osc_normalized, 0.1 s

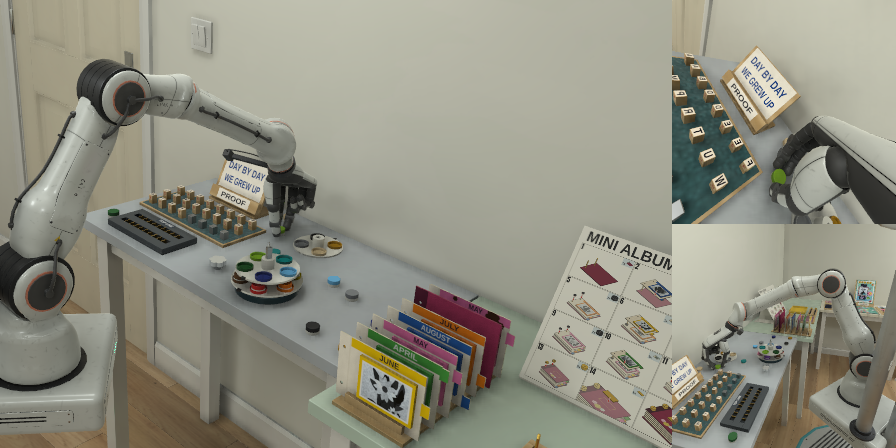R 551 457 825, 0 0 -100, 42 91 0, 21, tips 22 43 177, 34 86 179, 9 86 178, -14 57 94, -30 56 84. Base. Camera 333 -1245 1595, 19 90 -40, 98 -17 8

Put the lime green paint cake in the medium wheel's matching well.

[-0.002, -0.002, 0.006, 0.000, 0.000, 0.000, 0.91, 0.000, 0.000, 0.000, -0.002, 0.009, -0.001, 0.000, 0.011, -0.001, 0.000, 0.000, 0.000, 0.000, 0.000, 0.000, 0.000, 0.000, 0.000]
